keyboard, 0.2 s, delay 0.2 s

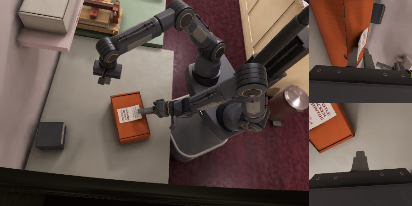R -77 876 491, -4 100 -1, -100 -4 9, 0. L 83 935 376, -92 39 -1, -39 -92 -10, 14. Base. Camera 1027, 14 90 41, 99 -15 0

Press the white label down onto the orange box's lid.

R> d6 f3 s10 q2 L> d22 r4 w5
